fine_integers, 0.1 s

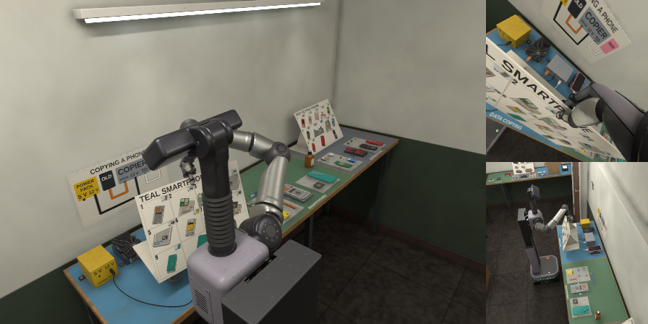R 414 -197 365, -37 9 -93, 90 -21 -38, 0, tips 12 33 104, 20 42 105, 6 44 105, -9 37 47. Base. Camera -408 384 917, 63 -64 -44, -73 -68 -5
41385,-19662,36472,-22070,-17489,3377,0,1215,3343,10406,2016,4166,10542,567,4415,10459,-908,3658,4659,0,0,0

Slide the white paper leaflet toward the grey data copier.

42174,-25226,36498,-21486,-18287,3530,0,1772,6630,8406,1386,2310,9588,385,3086,9718,-907,3666,4662,-2,-16,-1
